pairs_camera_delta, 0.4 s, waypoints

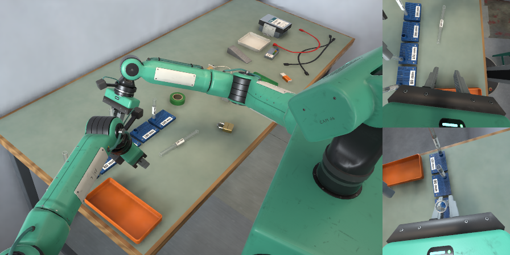R -253 5 1148, -33 91 25, -79 -41 45, 13. L -151 93 1039, 28 41 87, 69 55 -48, 40. Camera 900, 10 -72 -68

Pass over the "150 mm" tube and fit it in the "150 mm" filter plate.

R: position x=+5 y=+15 z=+8 rotation rx=+3.6 ry=-2.7 rz=+3.4 grip=-13 | L: position x=+0 y=+0 z=+1 rotation rx=-0.1 ry=+0.0 rz=-0.1
